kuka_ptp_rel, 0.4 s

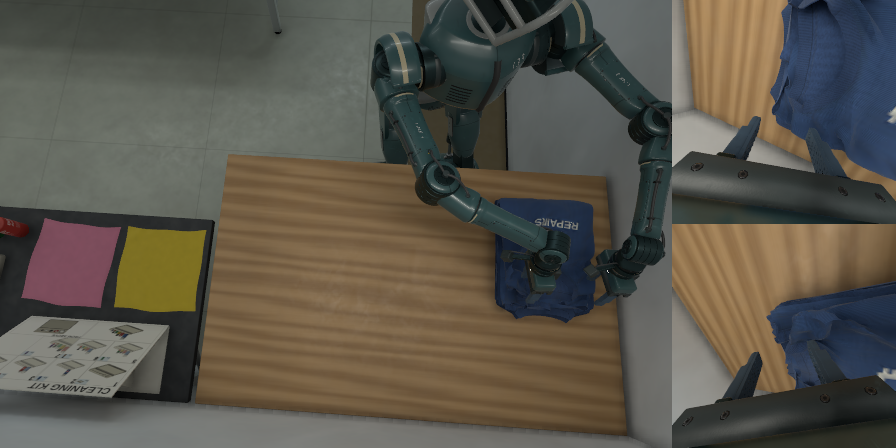R joints 94 -1 -100 51 -98 70 -17, 641 21 921, 38 1 -92, -88 31 -36, 63. L joints 95 24 -104 53 94 -62 -78, 690 200 912, 37 -7 -93, -88 29 -37, 64. Torso joints 344. Base. Camera 590 -488 2018, -21 4 -98, 24 97 -1

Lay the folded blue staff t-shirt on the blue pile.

R: PTP_REL {A1 -1.50, A2 -2.39, A3 0.17, A4 -5.34, A5 1.04, A6 0.58, A7 -3.32}
R: GRIP(38.4)
L: PTP_REL {A1 -1.87, A2 -1.79, A3 0.48, A4 -4.02, A5 0.62, A6 -0.58, A7 -2.38}
L: GRIP(37.6)
